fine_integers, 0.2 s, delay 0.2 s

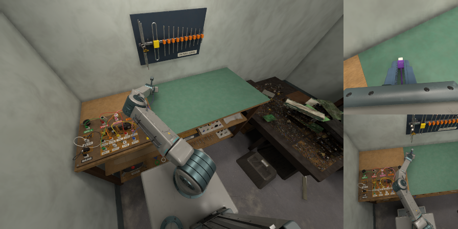R 861 -41 42, 70 -32 -64, -43 -90 -2, 13. Base. Camera -6 122 745, 58 -23 -78, -37 -93 0
86114,-4138,4199,26300,-6053,12504,1278,0,0,0

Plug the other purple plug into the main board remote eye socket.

86127,-4185,4828,26290,-6068,12505,0,12,0,3
